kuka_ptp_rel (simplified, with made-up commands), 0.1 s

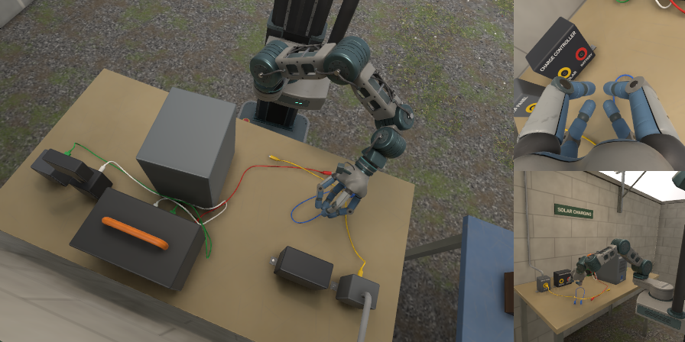R joints 11 -81 48 77 69 38 -150, 607 257 102, 66 -36 -66, -69 7 -72, 26, tips 0 -22 158, 22 0 158, 0 22 158, -22 0 158. Torso joints 539. Base. Camera 937 54 922, -43 -4 -90, -27 96 9

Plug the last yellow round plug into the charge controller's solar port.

PTP_REL {A1 -5.31, A2 5.88, A3 -1.56, A4 4.32, A5 1.98, A6 2.98, A7 0.77}
GRIP(25.7)
